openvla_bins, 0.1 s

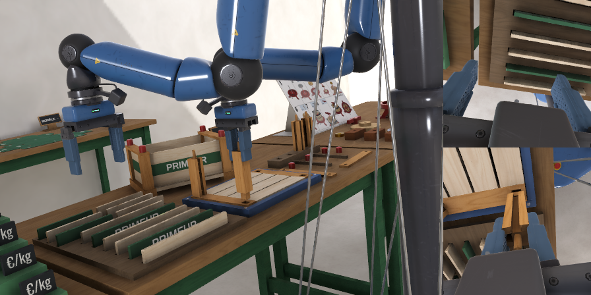R 45 19 1201, 12 97 19, 73 4 -68, 27. L -254 30 1027, 13 97 19, 68 -22 70, 94. Base. Camera 383, -13 -97 -19

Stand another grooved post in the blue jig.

128 130 128 128 128 128 3 128 128 128 128 128 128 255 128 128 128
